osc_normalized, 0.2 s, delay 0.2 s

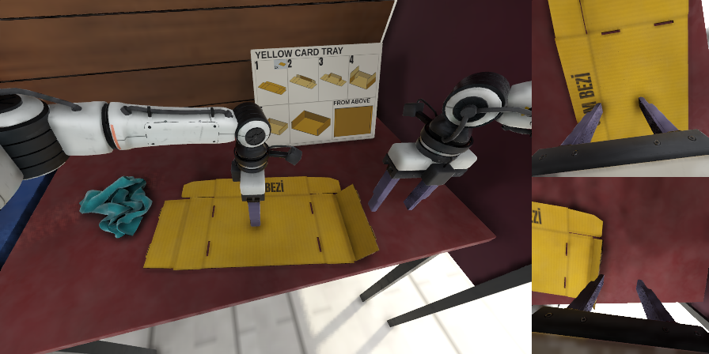R 430 -290 83, 1 1 -100, 5 -100 -1, 75. L 468 28 15, 1 0 -100, -100 -4 -1, 84. Base. Head 0 49. Camera 147 0 497, 66 0 -75, 0 -100 0

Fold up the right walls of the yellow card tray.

[0.000, 0.051, -0.178, 0.000, 0.000, 0.000, -0.17, 0.000, 0.000, 0.000, 0.000, 0.000, 0.000, -0.31, 0.000, 0.000, 0.000, 0.000, 0.000]
